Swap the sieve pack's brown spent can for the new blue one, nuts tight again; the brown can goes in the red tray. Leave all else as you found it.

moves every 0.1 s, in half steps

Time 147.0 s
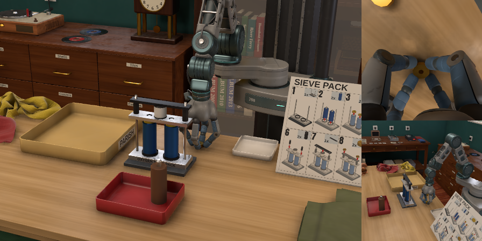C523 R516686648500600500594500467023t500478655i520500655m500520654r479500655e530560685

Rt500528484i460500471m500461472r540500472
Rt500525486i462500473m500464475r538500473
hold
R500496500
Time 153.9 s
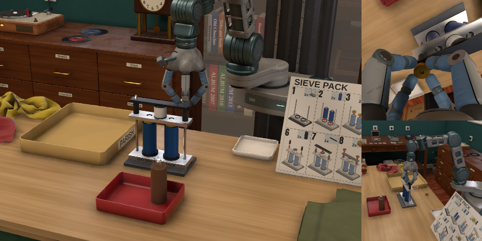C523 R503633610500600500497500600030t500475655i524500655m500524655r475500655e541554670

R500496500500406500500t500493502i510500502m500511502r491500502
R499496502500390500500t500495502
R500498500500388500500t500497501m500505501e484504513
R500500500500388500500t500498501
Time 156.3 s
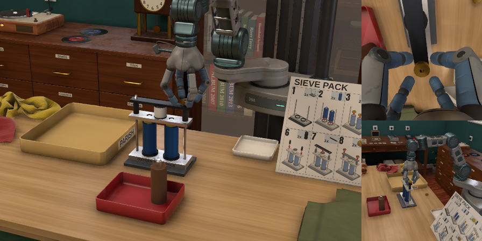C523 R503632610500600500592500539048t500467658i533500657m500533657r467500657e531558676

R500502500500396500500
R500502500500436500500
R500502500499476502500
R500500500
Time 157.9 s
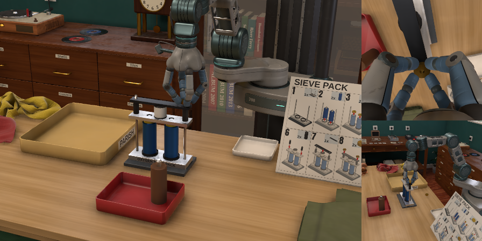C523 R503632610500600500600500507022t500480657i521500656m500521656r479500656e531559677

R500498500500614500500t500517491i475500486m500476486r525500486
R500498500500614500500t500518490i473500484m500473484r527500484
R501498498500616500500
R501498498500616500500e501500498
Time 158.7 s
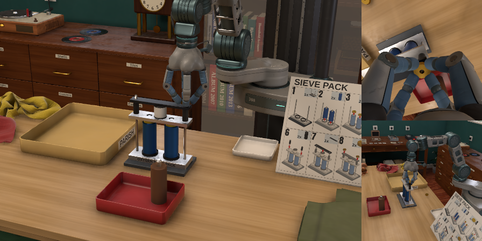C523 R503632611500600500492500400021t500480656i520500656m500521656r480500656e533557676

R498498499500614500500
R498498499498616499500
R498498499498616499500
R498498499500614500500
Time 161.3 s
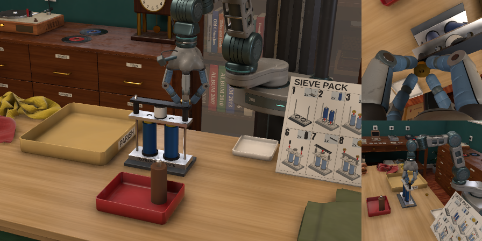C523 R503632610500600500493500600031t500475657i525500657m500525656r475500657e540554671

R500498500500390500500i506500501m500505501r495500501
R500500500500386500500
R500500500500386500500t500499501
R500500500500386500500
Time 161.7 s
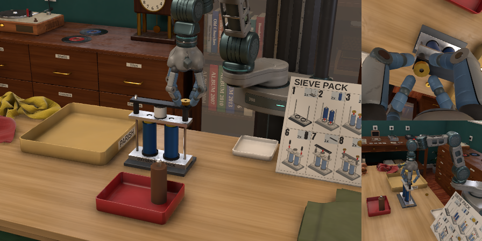C523 R503632610500600500421500562042t500470657i530500657m500530657r470500658e538554672

R500500500500386500500
R500500500500386500500
R500500500500386500500e483506510
R499500502500386500500
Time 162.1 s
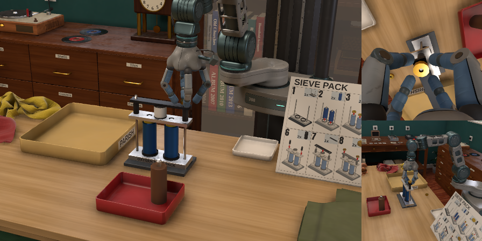C523 R503632610499600500402499480042t500469658i530500657m500530657r470500658e536555674

R499500502501386498500
R503500500501386498500
R501500498500386500500
R499500502500388500500
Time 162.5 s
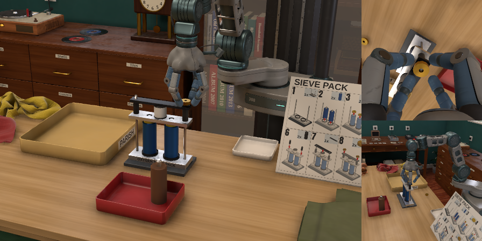C523 R503632610500600500451500413042t500469658i530500657m500530657r470500658e534556675

R500500500500388500500
R500500500500386500500
R500498500500386500500
R500500500500386500500
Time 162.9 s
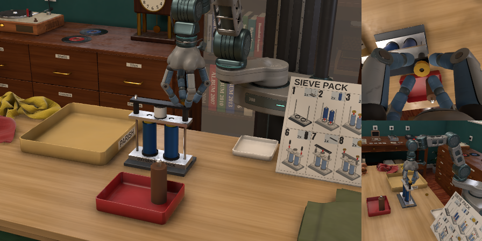C523 R503632610500600500533500406042t500469658i530500657m500530657r470500658e532557676

R500500500500386500500
R500500500500388500500
R500500500500386500500e491510506
R500500500500386500500
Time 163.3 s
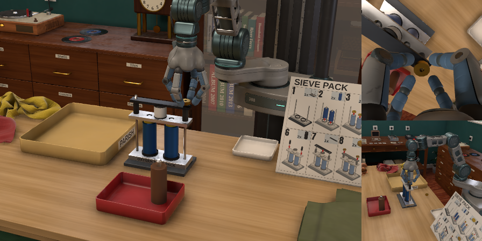C523 R503632610500600500593500464042t500469658i530500657m500530657r470500658e531558676

R500500500500386500500
R500502500499386502500
R500504500499388502500
R500504503500396500500
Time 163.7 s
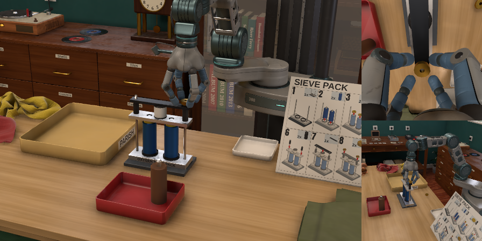C523 R503632610500600500589500546042t500469658i530500657m500530657r470500658e530559677

R500502500500434500500
R501500498500476500500
hold
hold
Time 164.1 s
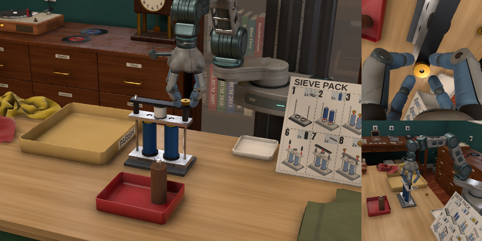C523 R503632610500600500571500570042t500469658i530500657m500530657r470500658e530559677

R500500500500502500500t500506500i495500500m500494500r505500500
R500500500500504500500m500490500
R500500500500506500500t500506500i495500500m500495500r506500500
Rt500506500i495500500m500495500r506500500
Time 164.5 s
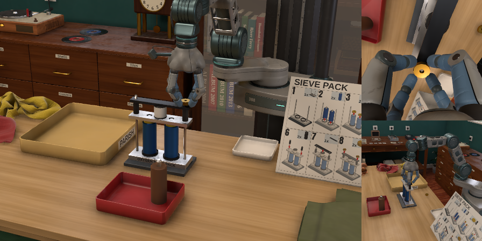C523 R503633610500600500573500568029t500475658i526500658m500523657r475500658e530559677

R500500500500506500500i495500500m500497500r505500500
R500500500500514500500t500504498i495500498m500495498r505500498
R500500500500552500500t500509496i487500494m500486494r513500494
R500500500500590500500t500510495i486500493m500484492r515500492
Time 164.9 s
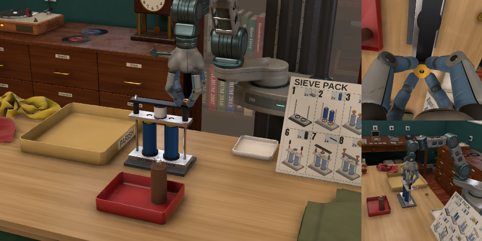C523 R503633610500600500589500546023t500479657i521500657m500521657r479500657e530559677

R500500500500610500500t500510495i485500493m500483492r516500492
R500498500500614500500t500513494i482500491m500479490r519500490
R500498500500614500500t500513493i481500490m500479489r520500489e500500500
R500498500500612500500t500514493i480500489m500478488r521500489
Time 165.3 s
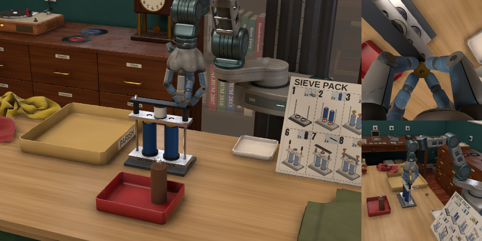C523 R503633610500600500593500464022t500480657i521500656m500521657r480500657e531558676

R500498500500612500500r520500489
R500498500500614500500r521500489
R500498500500614500500m500477487
R500498500500614500500
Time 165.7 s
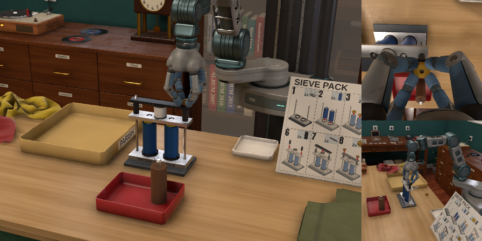C523 R503633610500600500534500406022t500480657i521500656m500520657r480500657e532557676

R500498500500612500500
R500498500500612500500
R500498500500614500500
R500498500500614500500
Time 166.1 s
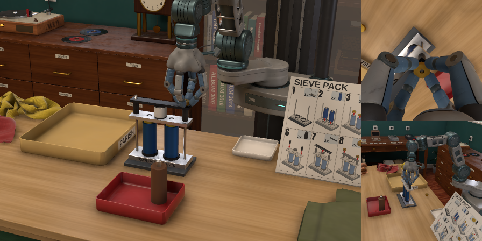C523 R503633610500600500452500413022t500480657i521500656m500520657r480500657e534556675

R500498500500612500500e501500498
R500498500500612500500
R500498500498614499500
R500498500498614499500
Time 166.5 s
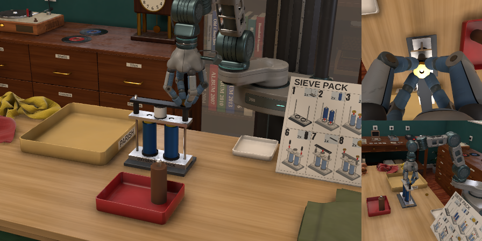C523 R503633611500600500402500479022t500480657i521500656m500520657r480500657e535555674

R500498500500612500500
R500498500500614500500
R500498500500614500500
R500498500500612500500
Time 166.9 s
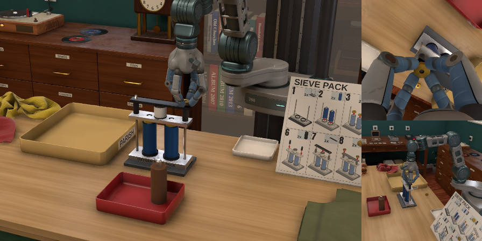C523 R503633610500600500419500559022t500480657i521500656m500520657r480500657e537554673

R500498500500612500500
R500498500500614500500
R500498500500614500500e508498496
R500498500500606500500
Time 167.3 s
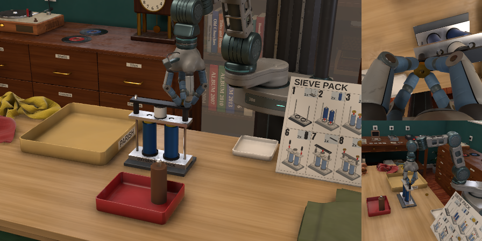C523 R503633610500600500491500600022t500480657i521500656m500520657r480500657e539554671

R500498500500566500500
hold
Rt500511495i483500492m500480490r518500491
Rt500509496i487500494m500483492r514500493
hold
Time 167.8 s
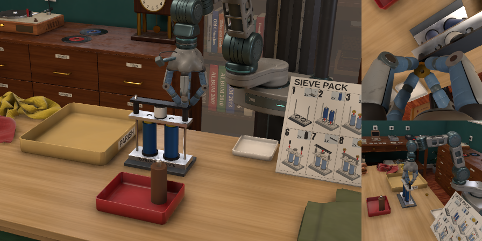C523 R503633610500600500510500599022t500479657i521500656m500521657r480500657e540554671

Rm500483491
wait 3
Rt500504498i494500497m500492496r507500497
R500496500500496500500t500501500i501500500m500501500r500500501
R500496500500492500500t500498500i502500500m500502500r498500500
R500496500500482500500t500496500i504500500m500504500r496500500
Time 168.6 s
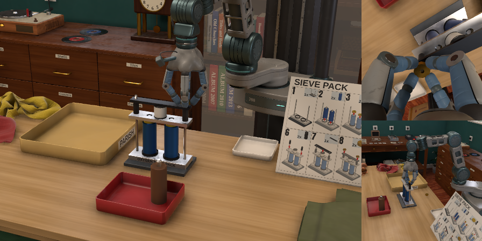C523 R503633610500600500507500600026t500478657i523500657m500523657r478500658e540554671

R499494502500446500500t500492500i508500500m500508500r492500499
R500496500500408500500t500492500r492500500
R500498500500392500500t500495500
R500500500500388500500m500502500r498500500
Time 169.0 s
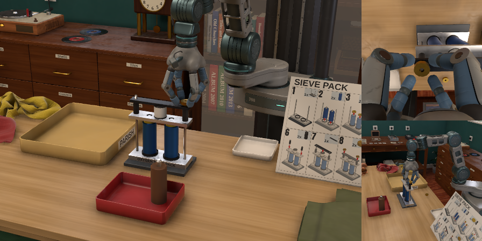C523 R503632610500600500451500587041t500470657i530500657m500530657r470500657e539554672

R500500500500388500500
R500500500500388500500
R500500500500388500500e483506510
R500500500500388500500
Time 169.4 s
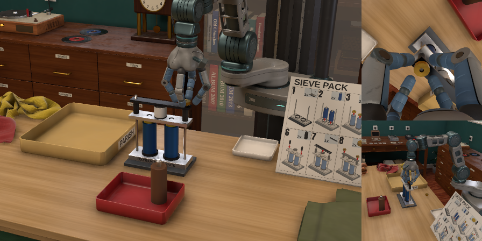C523 R503632610500600500402499521042t500470657i531500657m500530657r470500657e536555673

R499500502498388499500
R500498500500388500500
R500498500500390500500
R500500500501390498500
